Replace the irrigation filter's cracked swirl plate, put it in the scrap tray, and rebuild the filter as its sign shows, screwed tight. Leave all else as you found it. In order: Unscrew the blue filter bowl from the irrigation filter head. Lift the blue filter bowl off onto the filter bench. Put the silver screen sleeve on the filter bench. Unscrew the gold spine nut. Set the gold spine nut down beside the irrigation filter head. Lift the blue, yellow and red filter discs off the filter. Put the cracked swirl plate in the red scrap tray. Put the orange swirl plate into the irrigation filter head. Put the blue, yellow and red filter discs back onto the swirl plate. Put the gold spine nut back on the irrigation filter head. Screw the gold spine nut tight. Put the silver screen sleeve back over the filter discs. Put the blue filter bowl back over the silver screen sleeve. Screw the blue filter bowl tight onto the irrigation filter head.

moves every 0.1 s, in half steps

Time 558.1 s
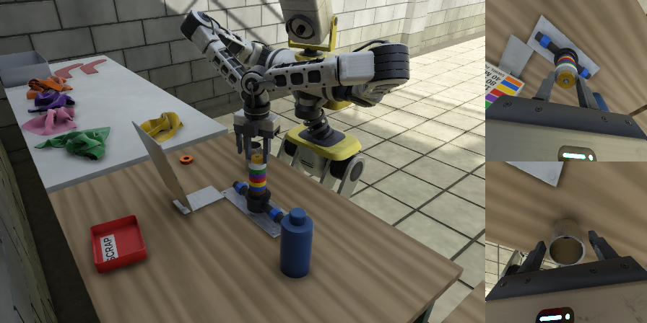C530 R506644510500600500405500530083e462546549 L508617455500600500583500444042e576550435

L500500500500610500500
L500500500500610500500e501518490
L500500500500610500500
L500500502500610500500e499516494
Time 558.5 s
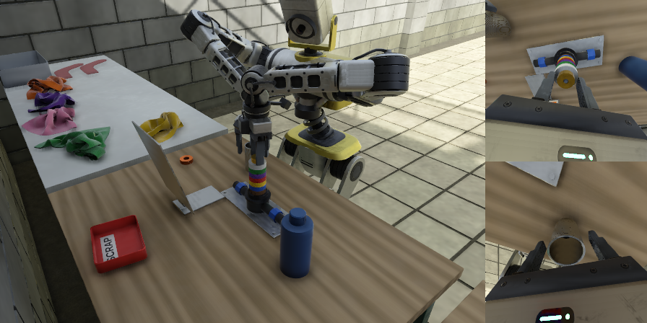C530 R506644510500600500405500530083e462546549 L508617455500600500514500401042e576554433

L500502500500612500500
L500500500500612500500e503516492
L500500500500610500500
L500500500500610500500e501514494
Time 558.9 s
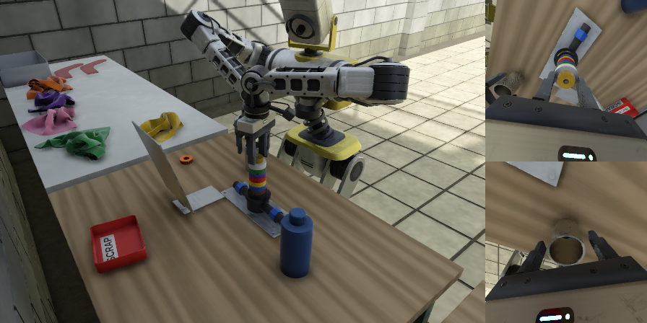C530 R506644510500600500405500530083e462546549 L508617455500600500436500423042e576558431

L500500500500610500500
L500500500500612500500e500512496
L500502500500612500500
L500500500500610500500
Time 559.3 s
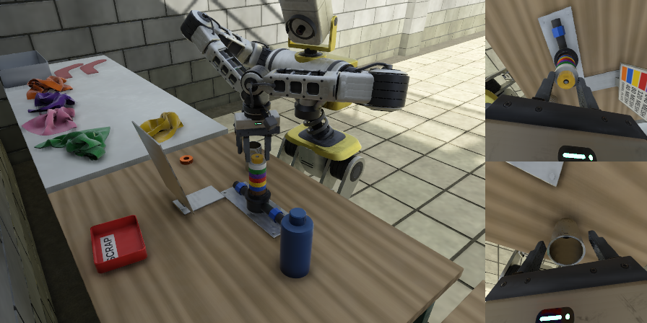C530 R506644510500600500405500530083e462547549 L508617455500600500400500497042e575561430

L500500500500610500500e498512496
L500500500500610500500
L500500500500612502500
L500500500500612502500e500510498
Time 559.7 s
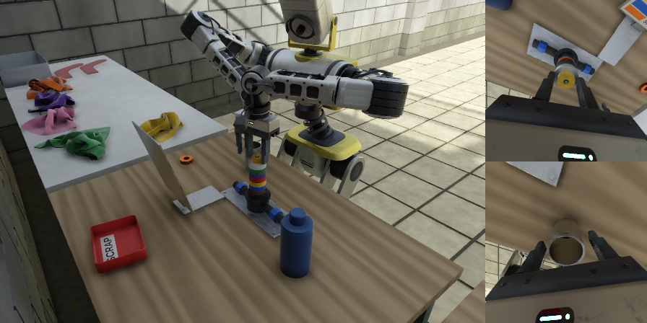C530 R505644510500600500405500530083e462546549 L508617455500600500431500572042e575565429

L500500500500604500500
L500500500500570500500
L500500500500534500460
L500500500500510500460
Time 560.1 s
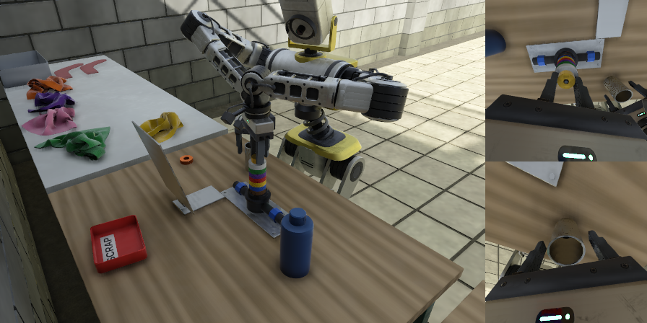C530 R506644510500600500405500530083e462546549 L508617455500600500469500595031e575567429

L500500500500492500469
L500500498500450500500e500490502
L500500498500408500500
L500500498500388500500
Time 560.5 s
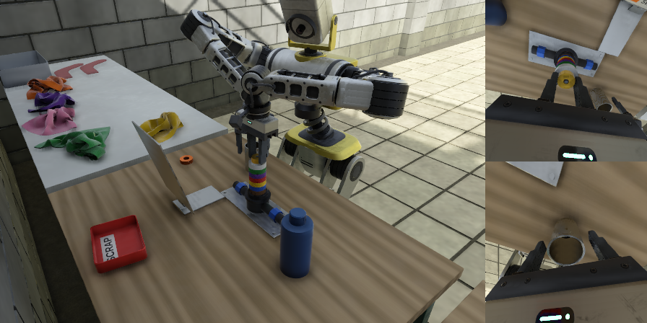C530 R505644510500600500405500530083e462546549 L508617455500600500429500571031e575565429

L500500498500384500500e499484506
L500500498500384500500
L500500498500384500500e501482506
L500500498500384500500
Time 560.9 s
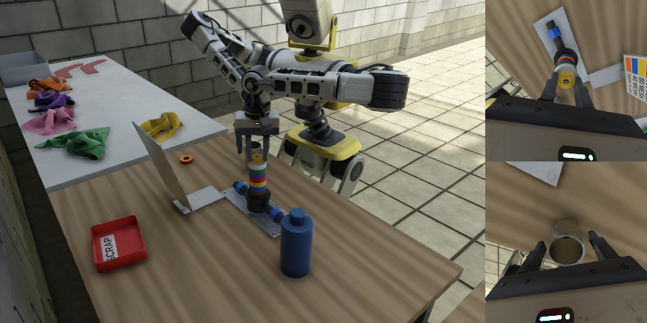C530 R506644510500600500405500530083e462546549 L508617455500600500400500491031e576562430

L500500498500384500500
L500500498500384500500e499482506
L500500498500386500500
L500500498500386500500e501482506
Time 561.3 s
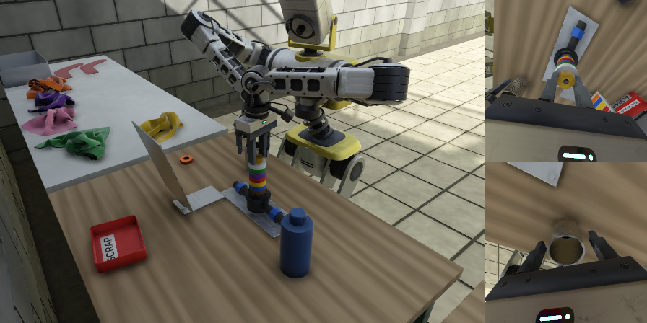C530 R505644510500600500405500530083e462546549 L508617455500600500442500418031e576559431

L500500498502384500500
L500500498502384500500e501480508
L500500498500384500500
L500500500500384500500
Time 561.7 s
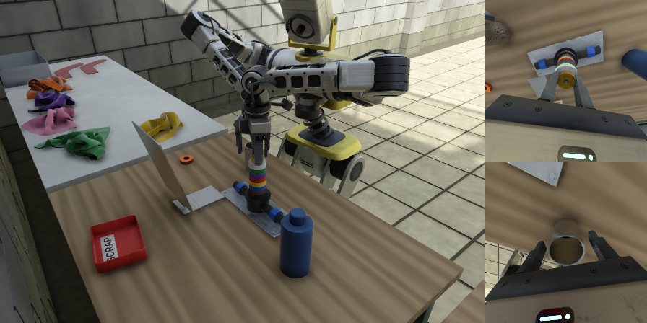C530 R506644510500600500405500530083e462546549 L508617455500600500526500403031e576555433

L500500500500384500500e501480510
L500500500502384500500
L500500500502384500500e501476512
L500500500502386500500
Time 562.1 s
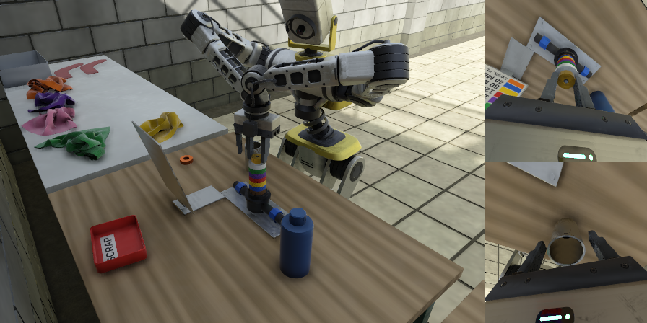C530 R506644510500600500405500530083e462546549 L508617455500600500591500458031e576550435

L500500500500386500500
L500500500500384500500e501476514
L500500500500384500500
L500500500500384500500e500474516
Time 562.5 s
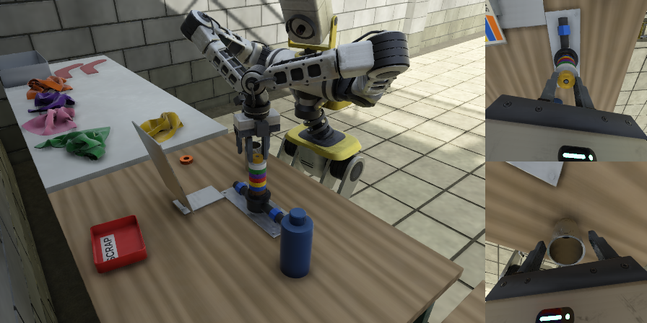C530 R506644510500600500405500530083e462546549 L508617455500600500591500542031e576545438

L500500500500392500500
L500500500500434500500
L500500500500478500500
hold
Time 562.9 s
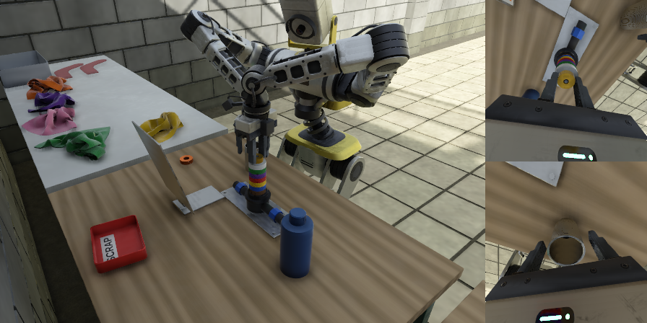C530 R506644510500600500405500530083e462546549 L508617455500600500566500575031e575542440

hold
L500500500500502500511
L500500500500510500500
L500500500500550500500e503508494
L500500500500592500500
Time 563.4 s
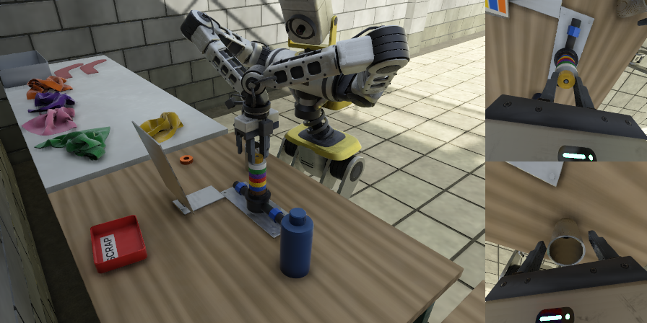C530 R506644510500600500405500530083e462546549 L508617455500600500584500555042e575543440

L500500500500610500500e504522484
L500500498500612500500
L500500500500614500500
L500500500500614500500e501522488
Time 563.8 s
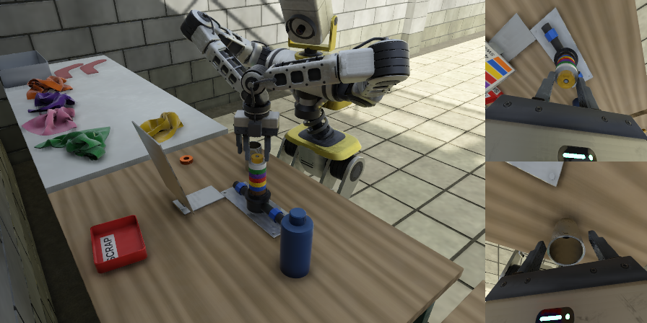C530 R505644510500600500405500530083e462546549 L508617455500600500596500473042e576549436

L500500500500614500500
L500500500500614500500e499518490
L500500500500614500500
L500500500500614500500
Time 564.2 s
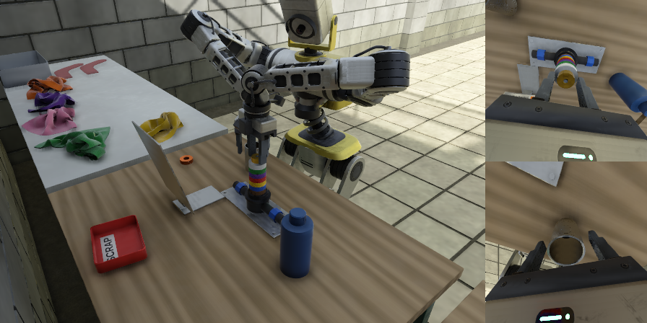C530 R506644510500600500405500530083e462546549 L508617455500600500542500409042e576553433

L500502500500612500500e499520492
L500500500500612500500
L500500500500614500500e501514494
L500500500500614500500
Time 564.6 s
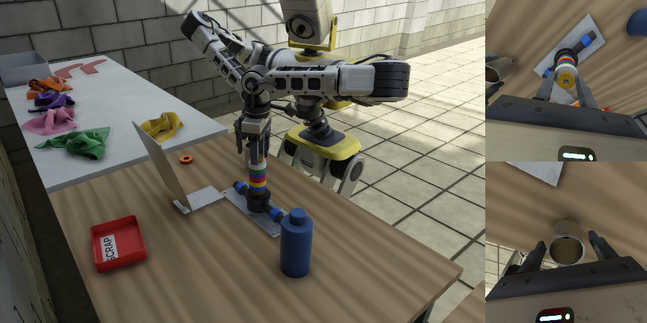C530 R506644510500600500405500530083e462546549 L508617455500600500459500409042e576557432

L500500500500614500500
L500500500500614500500e498514496
L500500500500614500500
L500500500498614500500
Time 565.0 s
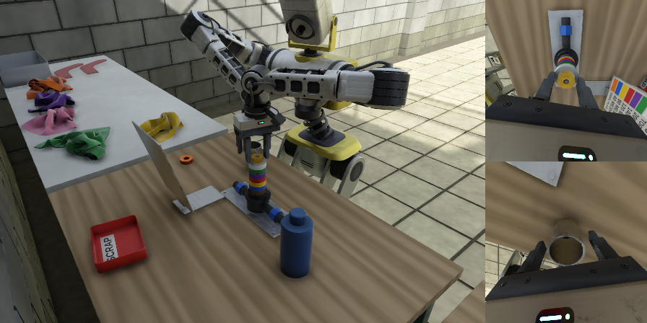C530 R506644510500600500405500530083e462546549 L508617455500600500404500472042e576561430

L500500500500612500500e498512496
L500500500500612500500
L500500500500614500500e498512496
L500502500500614500500
